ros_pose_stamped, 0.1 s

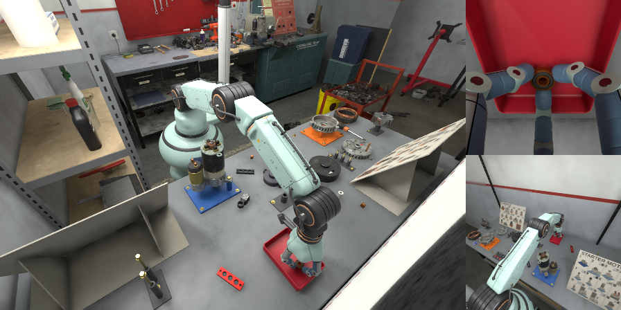R 693 -4 26, 8 0 -100, 49 87 4, 20, tips 0 -19 146, 15 10 146, -14 9 146. Base. Camera 803 -302 658, -64 41 -65, 55 84 -1
pose: {position: {x: 0.6932, y: -0.0044, z: 0.0262}, orientation: {x: 0.254, y: 0.966, z: 0.008, w: 0.039}}
gripper: {position: 0.0198}
thumb: {thumb_x: 0.0000, thumb_y: -0.0190, thumb_z: 0.1464}
index: {index_x: 0.0151, index_y: 0.0095, index_z: 0.1464}
middle: {middle_x: -0.0145, middle_y: 0.0086, middle_z: 0.1461}
base: {forward: 0.0000, left: 0.0000, turn_left: 0.000}

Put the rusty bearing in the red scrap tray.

pose: {position: {x: 0.6932, y: -0.0044, z: 0.0192}, orientation: {x: 0.254, y: 0.966, z: 0.009, w: 0.041}}
gripper: {position: 0.0046}
thumb: {thumb_x: 0.0000, thumb_y: -0.0089, thumb_z: 0.1422}
index: {index_x: 0.0023, index_y: 0.0003, index_z: 0.1394}
middle: {middle_x: -0.0044, middle_y: 0.0044, middle_z: 0.1417}
base: {forward: -0.0001, left: 0.0001, turn_left: 0.000}
